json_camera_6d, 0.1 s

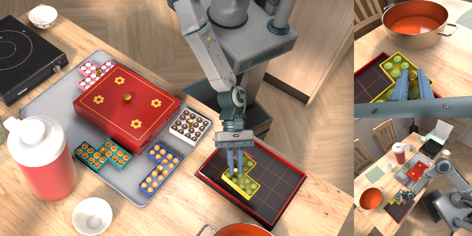R 179 160 1170, 5 100 -1, -99 5 -12, 15. Camera 1153, 7 -57 -82
{"arm": {"position": [0.179, 0.160, 1.170], "rotation": [0.124, -0.015, -0.992, -0.991, 0.052, -0.124], "gripper": 0.015}}

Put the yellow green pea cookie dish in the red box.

{"arm": {"position": [0.204, 0.179, 1.174], "rotation": [0.157, -0.019, -0.987, -0.981, 0.113, -0.158], "gripper": 0.000}}
